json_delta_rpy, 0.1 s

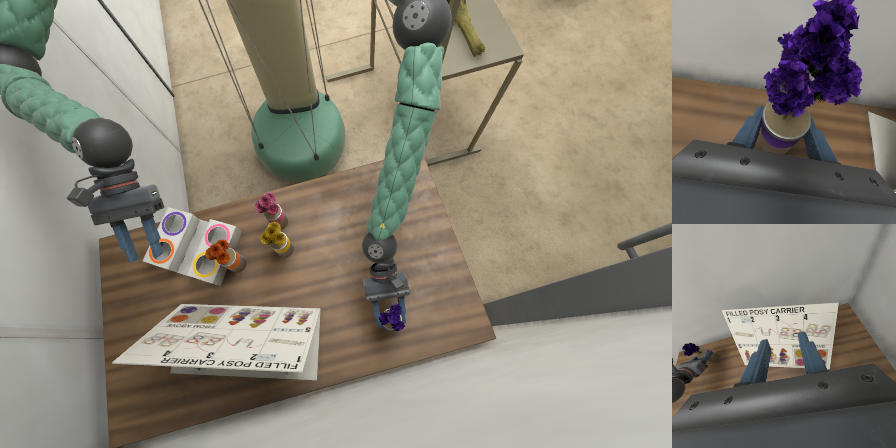R 971 -153 421, 81 8 -57, 10 -99 0, 39. L 1122 326 78, 85 6 -52, 7 -100 0, 53. Base. Camera 1168 248 1059, -32 -4 -95, 9 99 -7

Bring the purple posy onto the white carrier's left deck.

{"left": {"position": {"x": 0.3, "y": -0.3, "z": 5.1}, "grip": 0.40}}
